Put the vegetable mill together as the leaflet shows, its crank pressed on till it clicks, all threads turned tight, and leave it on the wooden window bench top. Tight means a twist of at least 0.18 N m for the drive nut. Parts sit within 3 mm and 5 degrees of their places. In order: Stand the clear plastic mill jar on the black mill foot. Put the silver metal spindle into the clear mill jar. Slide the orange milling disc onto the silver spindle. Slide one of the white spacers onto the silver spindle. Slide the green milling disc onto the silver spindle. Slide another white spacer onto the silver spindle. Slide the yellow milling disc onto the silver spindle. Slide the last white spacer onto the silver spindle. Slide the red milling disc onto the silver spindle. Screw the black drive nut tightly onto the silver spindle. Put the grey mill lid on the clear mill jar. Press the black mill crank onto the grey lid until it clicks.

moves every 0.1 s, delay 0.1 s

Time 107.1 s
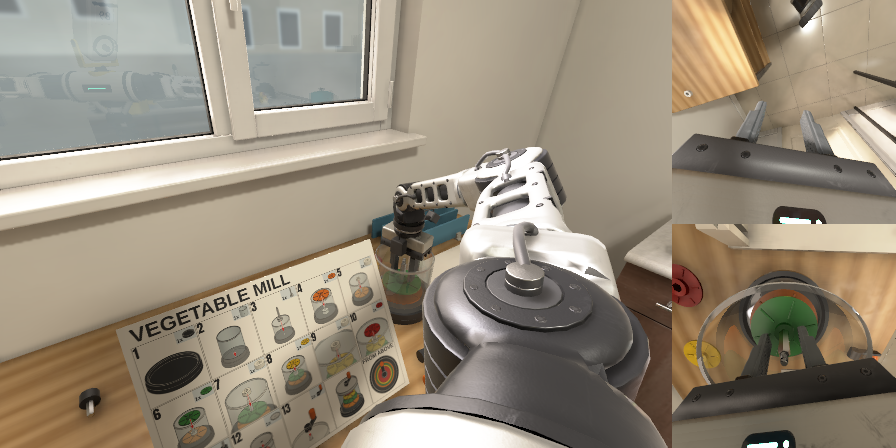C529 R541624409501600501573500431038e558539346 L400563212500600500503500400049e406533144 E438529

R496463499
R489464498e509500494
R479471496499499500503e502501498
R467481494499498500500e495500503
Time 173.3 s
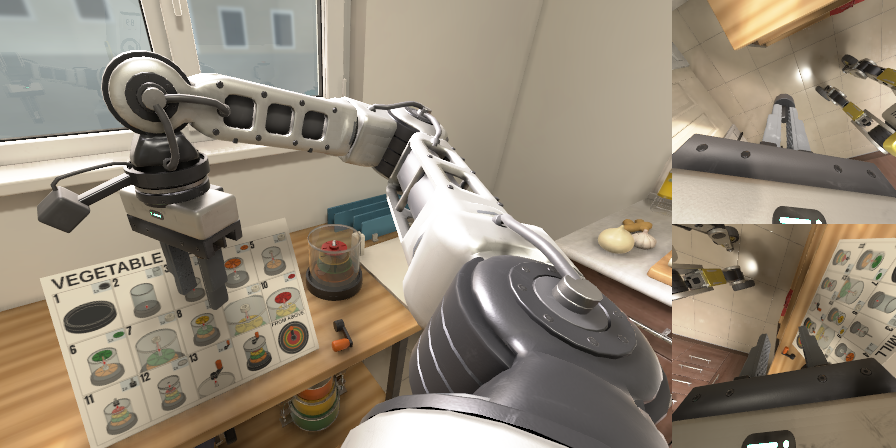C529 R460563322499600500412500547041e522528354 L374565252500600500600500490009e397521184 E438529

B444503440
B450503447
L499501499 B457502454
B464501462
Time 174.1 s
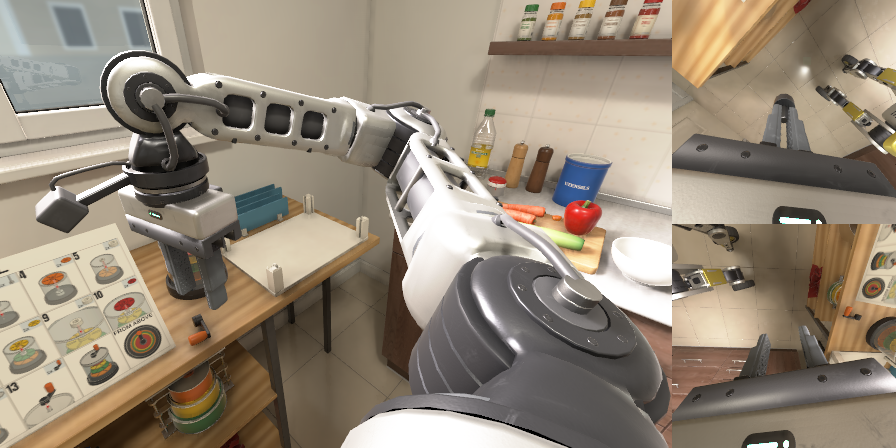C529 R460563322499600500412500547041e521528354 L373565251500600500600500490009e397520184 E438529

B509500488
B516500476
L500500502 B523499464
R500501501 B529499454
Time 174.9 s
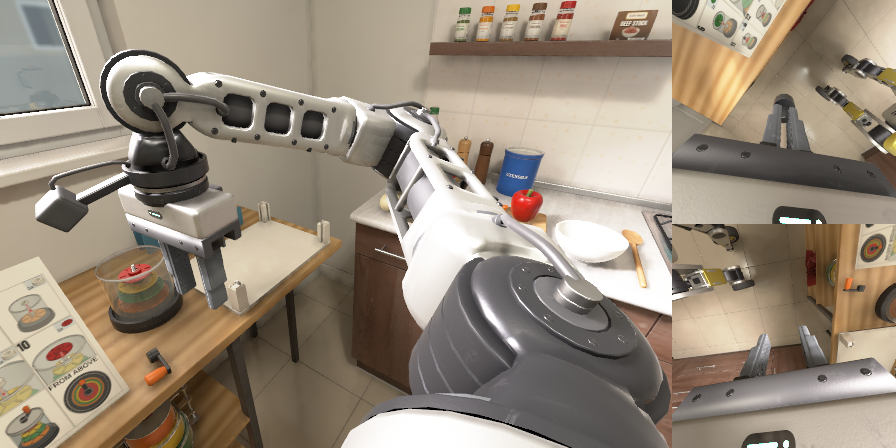C529 R460563322500600500412500547041e521528354 L373565251500600500600500490009e397520184 E438529

R501500501 B549496423
B550496422
B550496423
B548497425
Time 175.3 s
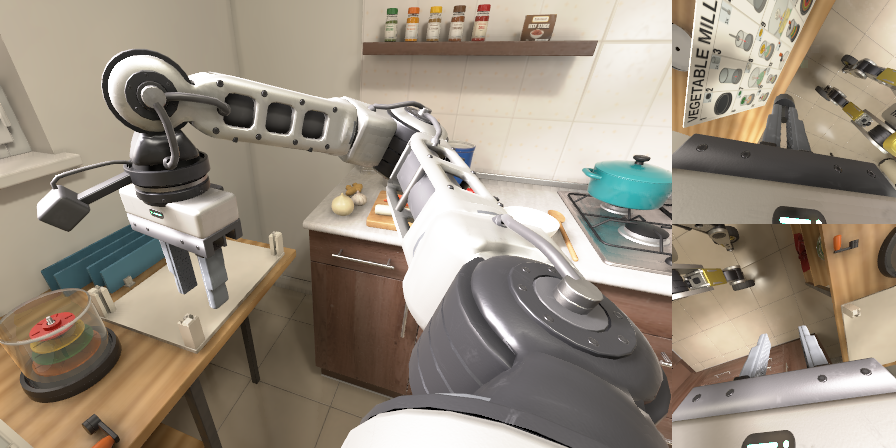C529 R460563322500600500412500547041e523528355 L374565252500600500600500490009e394520189 E438529

B545497429
B542498435
B537498443
L500500499 B532498451
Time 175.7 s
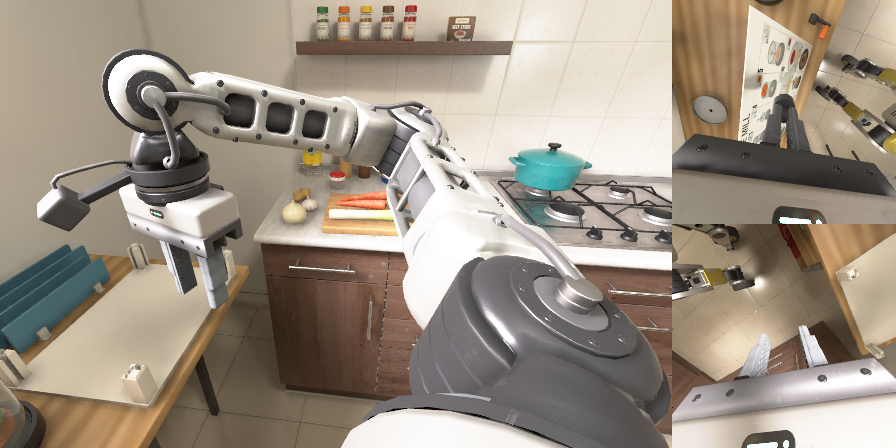C529 R460563322500600500412500547041e522528354 L374565252500600500600500490009e397520184 E438529

R500500499 B525499461
B518500471
B511500483
R500499498 L500499498 B504500493
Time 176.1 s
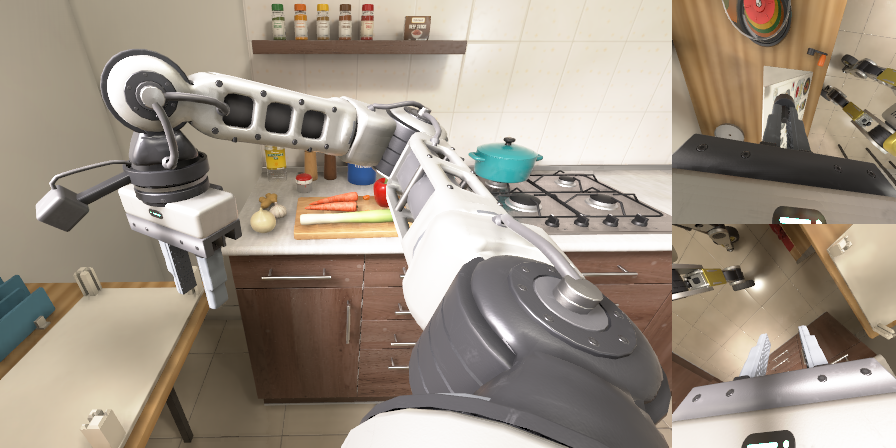C529 R460563322500600500412500547041e522528354 L374565251500600500600500490009e397520184 E438529

hold
hold
R500500500 B501500499
L500501500 B502500497
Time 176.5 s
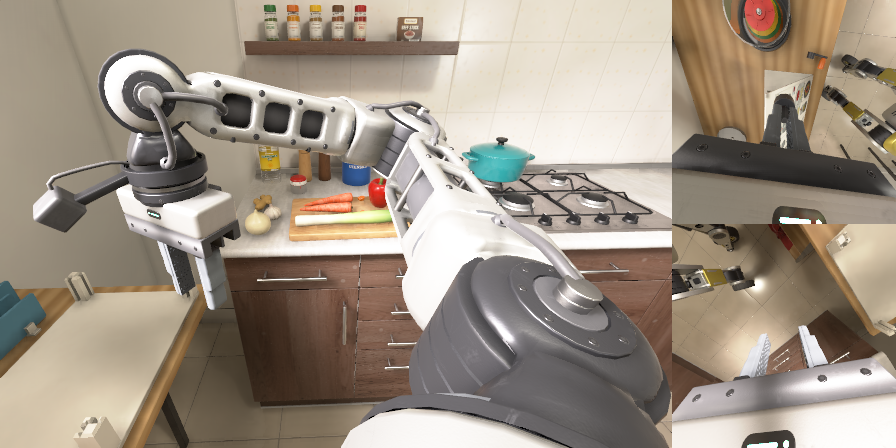C529 R460563322500600500412500547041e521528354 L373565251500600500600500490009e397520184 E438529

B503500496
B502500496
B502500496
B502500496
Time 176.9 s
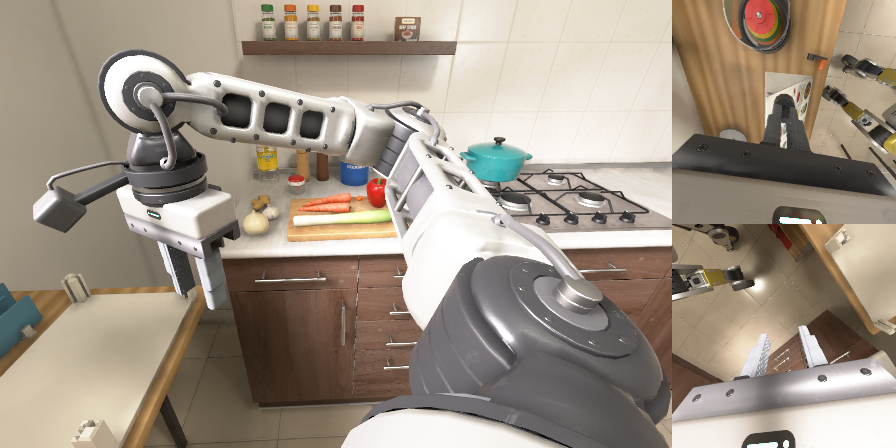C529 R460563322500600500412500547041e521528354 L373565251500600500600500490009e397520183 E438529

B503500495
B503500494
B503500493
B503500493
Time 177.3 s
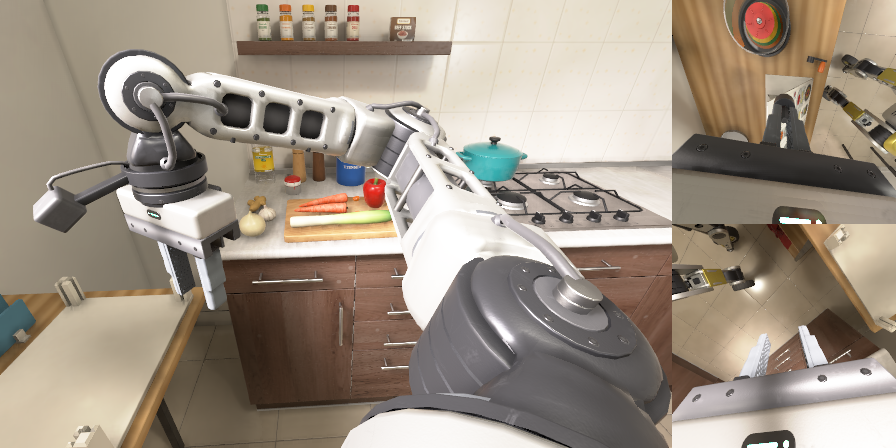C529 R460563322500600500412500547041e521528354 L373565251500600500600500490009e397520183 E438529

B504500493
B504500493
B504500492
B504500492
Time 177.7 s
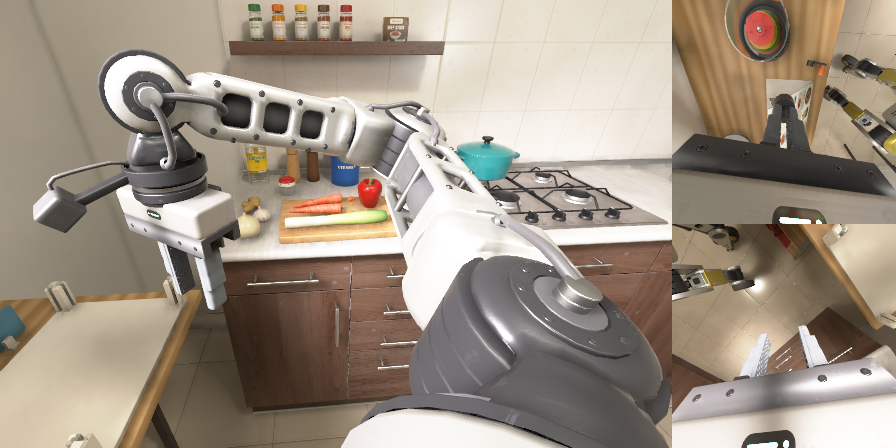C529 R460563322500600500412500547041e521528354 L373565251500600500600500490009e397520183 E438529

B504500492
B504500492
B504500491
B504500491
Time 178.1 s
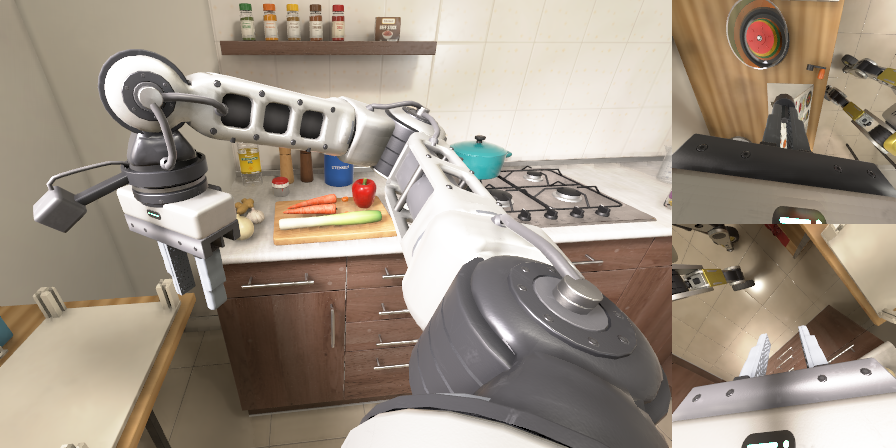C529 R460563322500600500412500547041e521528354 L373565251500600500600500490009e397520184 E438529

B504500491
B504500491
B504500491
B505500491
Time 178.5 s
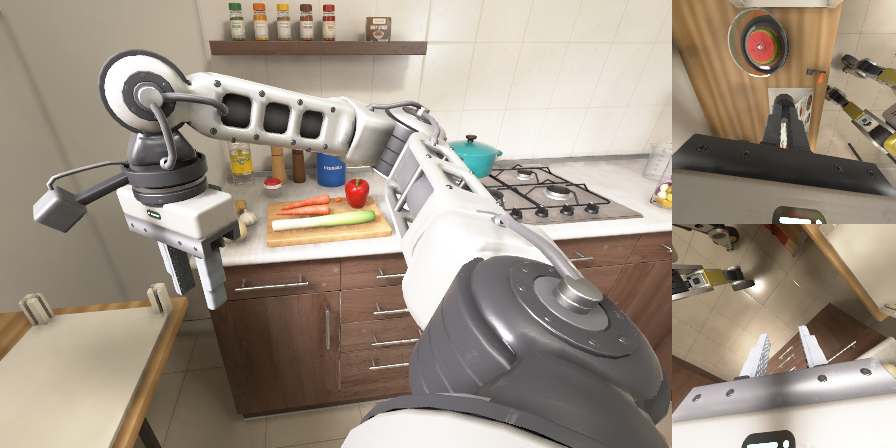C529 R460563322500600500412500547041e521528354 L374565251500600500600500490009e397520183 E438529

B505500492
B504500492
B503500492
B504500492
